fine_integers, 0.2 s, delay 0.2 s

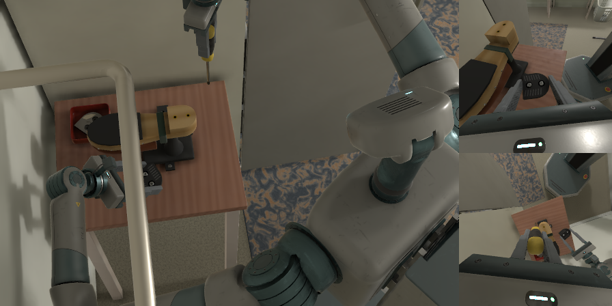R 585 -51 418, 1 -1 -100, -45 89 -1, 31. L 558 185 106, -12 -72 -69, -99 17 0, 70. Base. Camera -95 530 1586, 34 -33 -88, -68 -73 1
58486,-5103,41786,-7331,30511,-134,3105,55799,18486,10563,15650,-18646,6792,7009,0,0,0

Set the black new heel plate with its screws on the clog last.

58511,-5138,41809,-7329,30507,-135,0,54980,15203,17715,19028,-15924,8297,6028,0,-8,-2
